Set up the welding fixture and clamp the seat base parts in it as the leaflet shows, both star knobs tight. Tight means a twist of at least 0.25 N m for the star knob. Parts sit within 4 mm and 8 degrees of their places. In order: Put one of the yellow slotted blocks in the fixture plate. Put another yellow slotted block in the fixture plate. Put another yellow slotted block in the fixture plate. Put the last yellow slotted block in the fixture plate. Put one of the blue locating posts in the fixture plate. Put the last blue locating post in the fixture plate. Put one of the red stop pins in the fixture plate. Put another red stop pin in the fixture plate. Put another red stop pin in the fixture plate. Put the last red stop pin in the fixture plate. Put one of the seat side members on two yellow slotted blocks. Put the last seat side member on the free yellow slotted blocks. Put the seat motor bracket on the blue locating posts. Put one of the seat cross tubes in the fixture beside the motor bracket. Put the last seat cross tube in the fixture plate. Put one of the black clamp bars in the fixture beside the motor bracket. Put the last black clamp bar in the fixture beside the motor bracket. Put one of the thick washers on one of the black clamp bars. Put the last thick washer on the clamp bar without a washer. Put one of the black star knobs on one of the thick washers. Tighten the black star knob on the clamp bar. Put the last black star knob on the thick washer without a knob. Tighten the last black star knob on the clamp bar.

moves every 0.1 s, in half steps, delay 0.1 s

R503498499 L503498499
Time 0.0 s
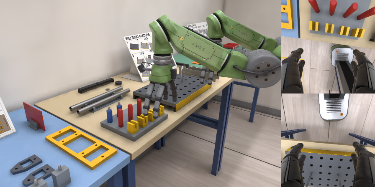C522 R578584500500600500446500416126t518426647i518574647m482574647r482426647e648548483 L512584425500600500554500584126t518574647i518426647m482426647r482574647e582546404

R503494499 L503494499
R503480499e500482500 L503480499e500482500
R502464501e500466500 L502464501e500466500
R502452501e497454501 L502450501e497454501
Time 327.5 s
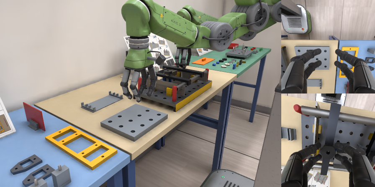C522 R553580545500600500460500408036t518474647i518526646m482526647r482473646e628535540 L493569414500600500435500424036t518526646i518474646m482474646r482526646e560529447

R502498501500400500500
R503498499500400500500
R503498499502398501500
R504500500500398500500
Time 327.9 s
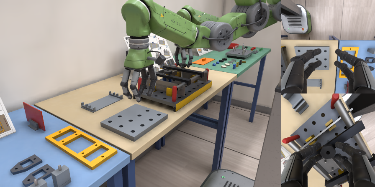C522 R553580545500600500526500403036t518474647i518526646m482526647r482473646e629532540 L493569414500600500435500424036t518526646i518474646m482474646r482526646e560529447

R504500502500398500500
R502498501499398502500
R503498499499398502500
R504498502500398500500
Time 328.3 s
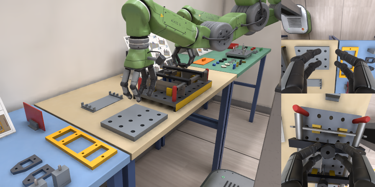C522 R553580545500600500591500458036t518474647i518526646m482526647r482473646e629529539 L493569414500600500435500424036t518526646i518474646m482474646r482526646e560529447

R504498500500398500500
R503500499500398500500
R502500501499398502500e500502500
R502498501499398502500
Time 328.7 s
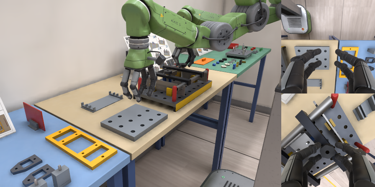C522 R553580545501600500594499535036t518474647i518526646m482526647r482473646e630525539 L493569414500600500435500424036t518526646i518474646m482474646r482526646e560529447

R504498500500398500500e500502500
R504498500500398500500e498504499
R502500501500398500500e500504500
R502498501500398500500
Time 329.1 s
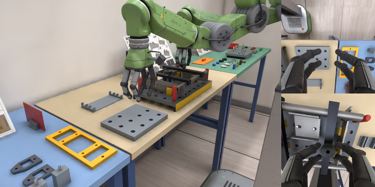C522 R553580545500600500542500591036t518474647i518526646m482526647r482473646e630526539 L493569414500600500435500424036t518526646i518474646m482474646r482526646e559530447

R502498501500402500500
R504498500499434502500
R504500500499474502500
hold
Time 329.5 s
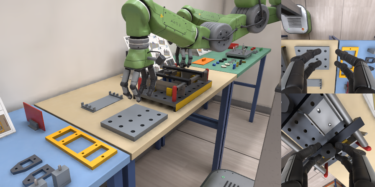C522 R553580545500600500477500597036t518474647i518526646m482526647r482473646e630524539 L493569414500600500435500424036t518526646i518474646m482474646r482526646e559529447

Re493516501
Re493516501
R502498501
hold
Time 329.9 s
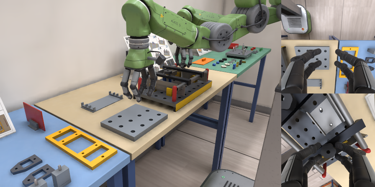C522 R553580545500600500475500597036t518474647i518526646m482526647r482473646e630525539 L493569414500600500435500424036t518526646i518474646m482474646r482526646e559530447

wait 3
R504500502
hold
hold
Rt500502500i500499500m500498500r500501500
Rt500508500i500493500m500492500r500507500
Rt500512500i500489500m500488500r500512500
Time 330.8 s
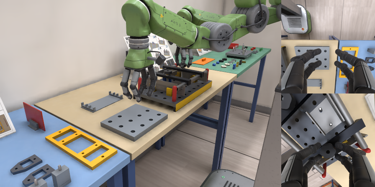C522 R553580545500600500475500597036t518475647i518526646m482526647r482474646e630526539 L493569414500600500435500424036t518526646i518474646m482474646r482526646e559530447

Rt500512500i500489500m500487500r500512500
Rt500503499i500496499m500497499r500504499
Rt500511494i500485493m500486493r500512494
Rt500519490i500474487m500475487r500523488
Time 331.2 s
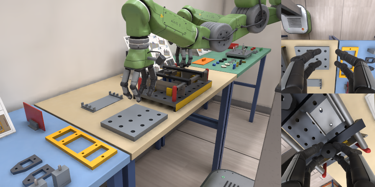C522 R553580545500600500475500597022t519481648i518520647m482517648r482483647e630526539 L493569414500600500435500424036t518526646i518474646m482474646r482526646e559529447

Rt500518491i500477489m500478489r500521490
Rt499516493m500481491
hold
hold
Rt499516493i500476490m500480491r500521491
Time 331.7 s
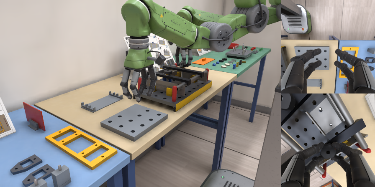C522 R553580545500600500475500597018t519483646i518518645m482514645r482484645e630526539 L493569414500600500435500424036t518526646i518474646m482474646r482526646e559530447

R504498500500502500500t499519491i500473487m500477488r500524488
R504498500500534500500t499515493i500478490m500482491r500519491
R504498500500576500500t499516493i500477489m500480491r500521490
R504498502500598500500
R504498502500602500500t499518492i500475488m500479490r500522489
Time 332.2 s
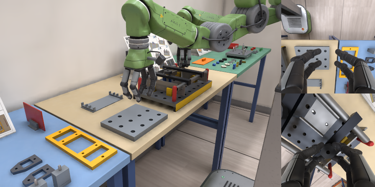C522 R553580545500600500503500600018t519483646i518517645m482514645r482484645e630527539 L493569414500600500435500424036t518526646i518474646m482474646r482526646e559529447

R504498502500602500500t499520490i500472486m500476487r500525487
R504498502500602500500t499522489i500469484m500473485r500528485
R504496502500602500500
R504496502500602500500t499522489m500473486
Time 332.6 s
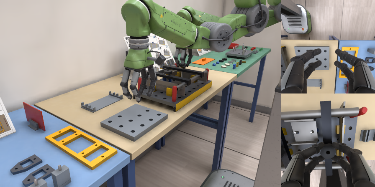C522 R553580545500600500573500569017t519483646i518517645m482514645r482484645e629531539 L493569414500600500435500424036t518526646i518474646m482474646r482526646e559530447

R504496502500604500500
R505496502500604500500
R505496502501602498500
R505496502501602498500
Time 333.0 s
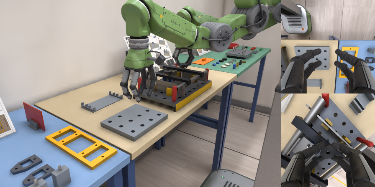C522 R553580545500600500600500498017t519483646i518516645m482513645r482484645e629535540 L493569414500600500435500424036t518526646i518474646m482474646r482526646e560530447

R505496502500602500500
R505496502500602500500
R507496503500602500500
R507496503500602500500
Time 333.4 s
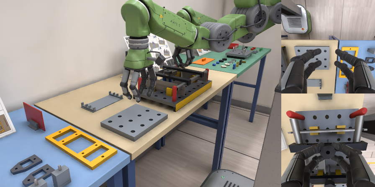C522 R553581545500600500570500428017t519484645i518516645m482513645r482484645e628539540 L493569414500600500435500424036t518526646i518474646m482474646r482526646e560529447

R507496503500604500500e497504501
R508496501500602500500e499496502
R508496501500602500500e497496501
R508496501500602500500e497498501
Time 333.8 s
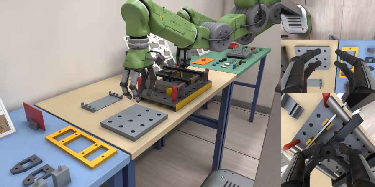C522 R553581545500600500499500400017t519484645i518517645m482514645r482484645e627540540 L493569414500600500435500424036t518526646i518474646m482474646r482526646e560529447

R508496501500602500500e497498501
R507496499500602500500e497498501
R507496499498604499500
R507496499498604499500e497502501
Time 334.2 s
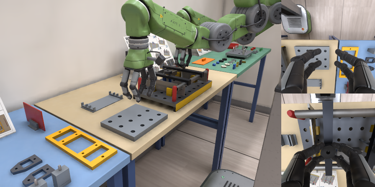C522 R553581545500600501429500429017t519484645i518517645m482514645r482485645e627541540 L493569414500600500435500424036t518526646i518474646m482474646r482526646e560529447

R507496499500602500500e500496500
R507496499500602500500
R507496499500602500500e496502498
R505496498500602500500
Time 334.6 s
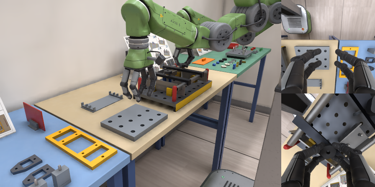C522 R553581545500600500400500500017t519484645i518517645m482514645r482485645e627542540 L493569414500600500435500424036t518526646i518474646m482474646r482526646e560529447

R505496498500602500500e494506499
R504496500500600500500
R504496500500568500500
hold
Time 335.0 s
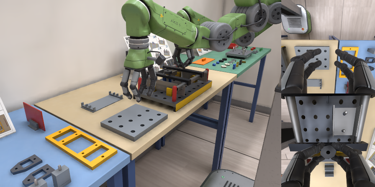C522 R553581545500600500428500569017t519484645i518517645m482514645r482485645e626543540 L493569414500600500435500424036t518526646i518474646m482474646r482526646e560529447

R504496500500504500500
hold
Rt499518491i501473486m501477488r501524488
Rt500508497i500488496m500490496r500511496
Rt500499500i500500501m500500501r500500501
Rt500499500i500501500m500501500r500499500
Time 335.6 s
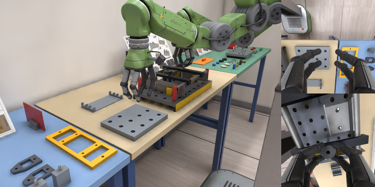C522 R553581545500600500437500577018t519484645i518517645m482514645r482485645e626544540 L493569414500600500435500424036t518526646i518474646m482474646r482526646e560529447

R503498499t500499500i500501500m500501500r500499500
Rt500498499i500501499m500501499r500498499
Rt499496500i500504500m500504500r500496500
Rt499493500i500506500m500509500r500492500
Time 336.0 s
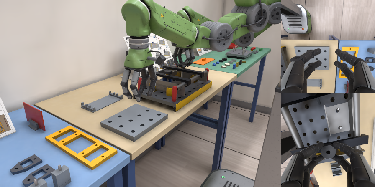C522 R553580545500600500437500577023t520481645i518520646m482517646r482482645e626544540 L493569414500600500435500424036t518526646i518474646m482474646r482526646e560529447

Rt499493501i500507501m500511501r500493501
Rt500496501i500504501
R504500500499498502500m500503501
R504500500499466502500
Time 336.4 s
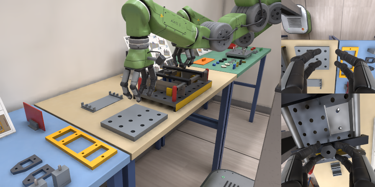C522 R553580545500600500436500577037t519474646i518527647m482527646r482475646e626543540 L493569414500600500435500424036t518526646i518474646m482474646r482526646e559529447

R504498502500424500500i500499500m500499500
R504498502500402500500
R503500499500398500500
R503500499500398500500
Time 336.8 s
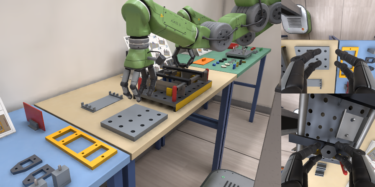C522 R553581545500600500405500530036t519474646i518526647m482526647r482475646e627542540 L493569414500600500435500424036t518526646i518474646m482474646r482526646e559529447

R502498501500398500500
R502498501500400500500
R502498501500398500500
R504500500500398500500
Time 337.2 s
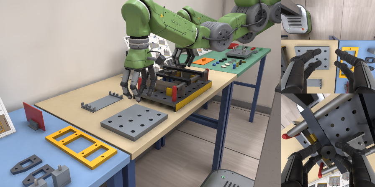C522 R553580545500600500411500455036t519474646i518526647m482526647r482475646e627539540 L493569414500600500435500424036t518526646i518474646m482474646r482526646e559529447

R504498500500398500500
R504498500500398500500
R502498501499398502500
R502500501500398500500
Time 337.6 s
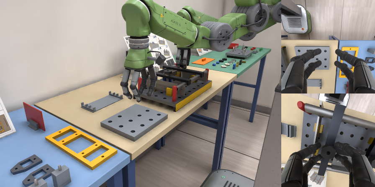C522 R553580545500600500468500405036t519474646i518526647m482526647r482475646e628536540 L493569414500600500435500424036t518526646i518474646m482474646r482526646e559529447

R503500499500398500500
R504500500500398500500
R504498502500398500500
R502498501499398502500
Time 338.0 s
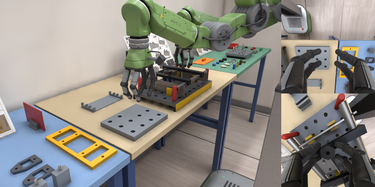C522 R553581545500600500544500410036t519474646i518526647m482526647r482475646e629533539 L493569414500600500435500424036t518526646i518474646m482474646r482526646e559529447

R503498499499398502500
R504498500500398500500
R504500500500398500500
R502500501499398502500
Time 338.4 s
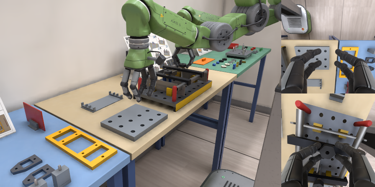C522 R553581545501600500595499468036t519474646i518526647m482526647r482475646e629529539 L493569414500600500435500424036t518526646i518474646m482474646r482526646e559529447

R502498501499398502500
R504498502502398501500
R504498500502400501500e500496500
R503498499500398500500
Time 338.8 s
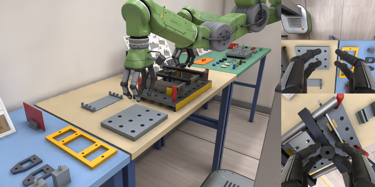C522 R553580545500600500590500543036t519474646i518526647m482526647r482475646e630526539 L493569414500600500435500424036t518526646i518474646m482474646r482526646e559529447

R503500499500398500500e497504501 Le498498499
R502498501500398500500
R502498501500398500500
R504498500497398501500
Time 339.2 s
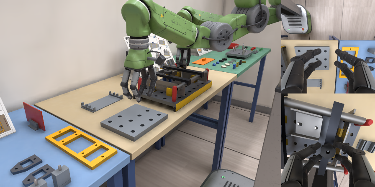C522 R553580545500600501534499594036t519474646i518526647m482526647r482475646e630526539 L493569414500600500435500424036t518526646i518474646m482474646r482526646e560529447

R504500500500400500500
R502500501500432500500
hold
R502498501
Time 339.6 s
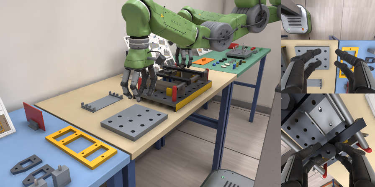C522 R553581545500600500475500597036t519474646i518526647m482526647r482475646e630523539 L494569414500600500435500424036t518526646i518474646m482474646r482526646e560529447

R504498502500500500500
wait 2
Rt500501500i500498500m500498500r500501501
Rt500507500i500492500m500493500r500506501
Rt500512500i500487500m500488500r500511500
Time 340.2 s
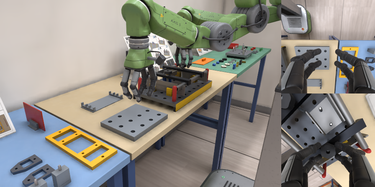C522 R553580545500600500475500597035t519475646i518525647m482525647r482475647e630523539 L493569414500600500435500424036t518526646i518474646m482474646r482526646e559529447

Rt500512500i500487500m500488500r500513500
Rt500501499i500495498m500497499r500504498
Rt500510494i500482491m500487493r500514493
Rt500517491i500472485m500476487r500524487
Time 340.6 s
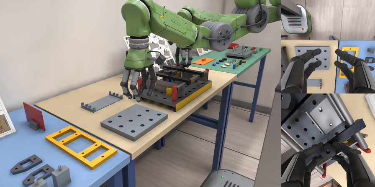C522 R553580545500600500475500597023t519481648i518520648m482518647r482483647e630523539 L493569414500600500435500424036t518526646i518474646m482474646r482526646e559529447

Ri500473487m500478489r500522489
Ri500475488m500480491r500520491e501518498
hold
Rt499518492i500472486m500477489r500522489
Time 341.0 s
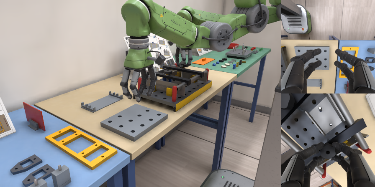C522 R553581545500600500475500597019t519482645i518518646m482515645r482486645e630524539 L493569414500600500435500424036t518526646i518474646m482474646r482526646e560529447

Rt499514494i500477489m500482492r500517492
R503496499499504502500t499517492i500474487m500479490r500520490
R503496499500536500500t499514494i500477490m500482492r500517493
R503496499500576500500
R503496499500596500500
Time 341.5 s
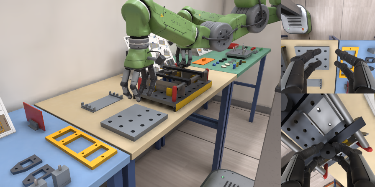C522 R553581545500600500486500599019t519482645i518518646m482515645r482486645e630525539 L493569414500600500435500424036t518526646i518474646m482474646r482526646e560529447

R503496499500600500500t499517492i500474487m500479490r500521490
R503496499502604501500t499519491i500471485m500476488r500524488
R503496499502604501500t499522490i500468483m500473486r500527486
R504496502500602500500
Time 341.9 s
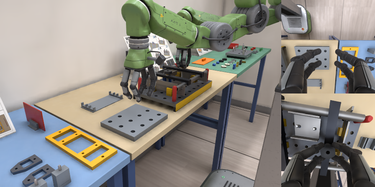C522 R553581545500600500558500582019t519483645i518517646m482515645r482486645e630529539 L493569414500600500435500424036t518526646i518474646m482474646r482526646e559529447

R504496502500602500500
R504496502500602500500
R504496502500602500500
R504496502500602500500
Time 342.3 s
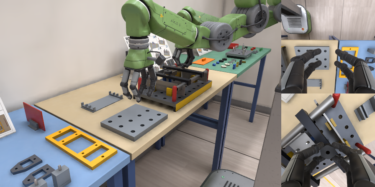C522 R553581545500600500598500517018t519483645i518517646m482515645r482486645e629533539 L493569414500600500435500424036t518526646i518474646m482474646r482526646e560529447

R504496502500602500500
R505496502500602500500
R505496502501602498500
R505496502501602498500
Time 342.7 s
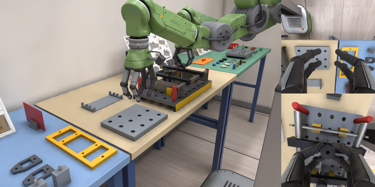C522 R553581545499600500582500443018t519483645i518517646m482515645r482486645e629537539 L493569414500600500435500424036t518526646i518474646m482474646r482526646e560529447

R505496502500602500500
R507496503500602500500
R508496501500602500500
R508496501500604500500e497504501
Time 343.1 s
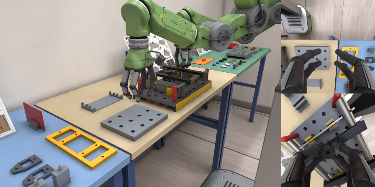C522 R553581545500600500519500402018t519483645i518517646m482515645r482486645e627540540 L493569414500600500435500424036t518526646i518474646m482474646r482526646e560529447

R508496501500602500500e499498502
R509496500500602500500e499498502
R507496499498602499500e499498502
R507496499498602499500
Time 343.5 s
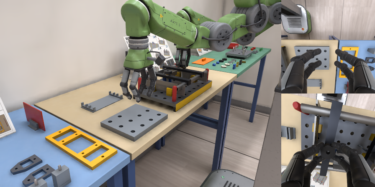C522 R553581545500600501444500417018t519483645i518517646m482515645r482486645e627541540 L493569414500600500435500424036t518526646i518474646m482474646r482526646e560529447

R507496499500602500500e497500501
R507496499500604500500r501525487e500496500
R507496499500602500500e498496499
R507496499500602500500
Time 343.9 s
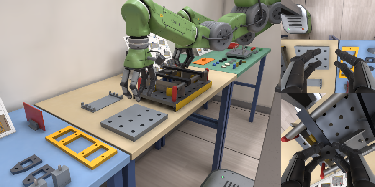C522 R553581545500600500402500481018t519483645i518517646m482515645r482486645e627541540 L493569414500600500435500424036t518526646i518474646m482474646r482526646e560529447

R505496498500602500500
R505496498500602500500
R505496498499598502500e496506500
R505496498499566502500
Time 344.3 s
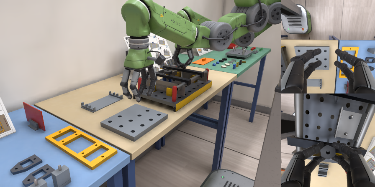C522 R553581545500600500417500555018t519483645i518517646m482515645r482486645e626544540 L493569414500600500435500424036t518526646i518474646m482474646r482526646e560529447

R505496498500528500500
hold
hold
Rt499513494i501480491m501483493r501516493
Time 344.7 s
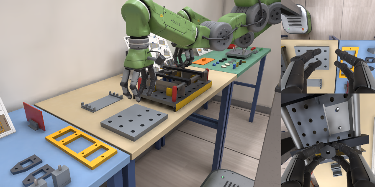C522 R553581545500600500437500578019t519483645i518518646m482515645r482486645e626544540 L493569414500600500435500424036t518526646i518474646m482474646r482526646e560529447

Rt500502499i500496499m500497499r500503499
Rt500499500i500501500m500501500r500499500
Rt500499500i500501500m500501500r500499500
Rt500498500i500501500m500501500r500498500
R503498499t500497500m500501500r500498500
Rt499494500i500504499m500506500r500492500
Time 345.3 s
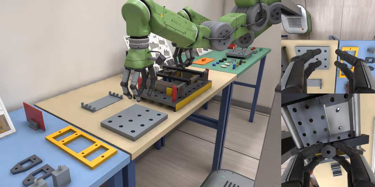C522 R553581545500600500437500578024t520481645i518521647m482518646r482484645e626544540 L493569414500600500435500424036t518526646i518474646m482474646r482526646e560529447

Rt499495501i500506500m500508501r500489501
Rt499496501i500506500m500508501r500490501
Ri500503500m500504501r500495501
R504500502500484500500m500501500
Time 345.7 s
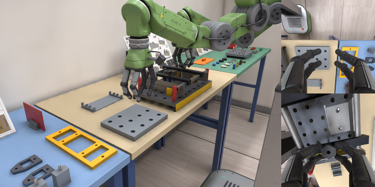C522 R553581545500600500437500578034t519475646i518526646m482525646r482475646e626544540 L493569414500600500435500424036t518526646i518474646m482474646r482526646e560529447

R504500502500444500500t500499500
R503498499500410500500r500501500
R503498499500398500500
R503498499500398500500
